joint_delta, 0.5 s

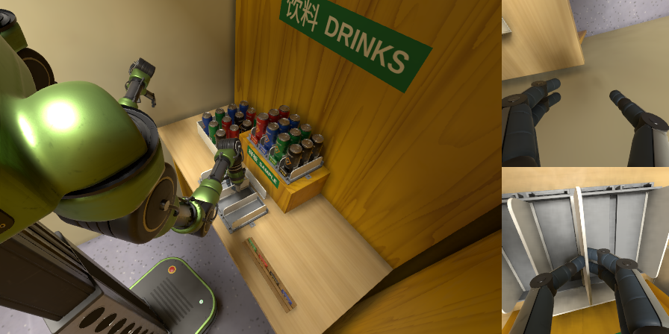R joints -26 18 71 -22 -109 -50, 520 -29 84, 5 18 -98, 29 94 18, 0, tips 0 -7 144, 12 7 146, -12 7 146. L joints 34 26 79 -41 -103 -73, 515 601 212, 19 18 -97, -82 58 -5, 72, tips 0 45 146, 12 -44 146, -12 -44 147. Torso joints 813. Base. Camera 45 -471 1010, 52 38 -77, 65 -76 6

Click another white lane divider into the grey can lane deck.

R502511442505543516500t500534474i500467478m500468478 L500500499500500500501t500500500i500500500m500500500 B500500500
